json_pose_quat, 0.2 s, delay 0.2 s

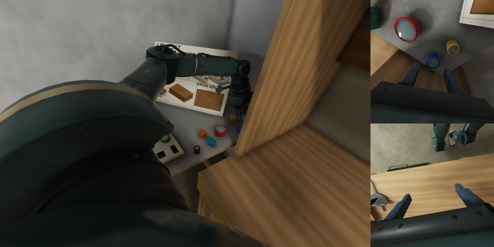R 297 -250 1071, 0 -1 -100, 0 100 -1, 110. L 566 383 923, 11 -27 -96, 92 40 -1, 58. Base. Head 57 43. Camera 74 70 1376, 40 62 -68, 84 -54 0
{"right": {"position": [0.297, -0.250, 1.071], "rotation": [0.001, 0.000, -1.000, 0.004], "gripper": 0.110}, "left": {"position": [0.566, 0.383, 0.923], "rotation": [0.122, 0.543, 0.826, -0.083], "gripper": 0.058}, "base": [0.000, 0.000, 0.000], "head": [1.000, 0.750]}

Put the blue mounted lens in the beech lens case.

{"right": {"position": [0.297, -0.251, 1.071]}, "left": {"position": [0.568, 0.380, 0.908], "rotation": [0.122, 0.543, 0.827, -0.083]}, "head": [0.999, 0.750]}
